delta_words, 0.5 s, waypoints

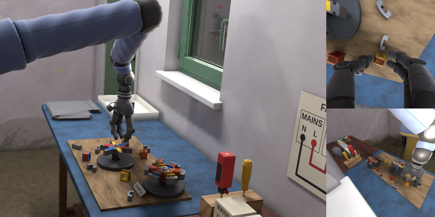R -131 627 1705, 0 100 0, -61 0 80, 35, tips 0 -30 176, 15 28 178, -15 28 178. Base. Camera 690, 2 27 96, 100 -8 0

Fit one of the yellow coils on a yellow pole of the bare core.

R down 17 near 1 tipaway 0 open 1t500500500i500500500m500500500 B500500500
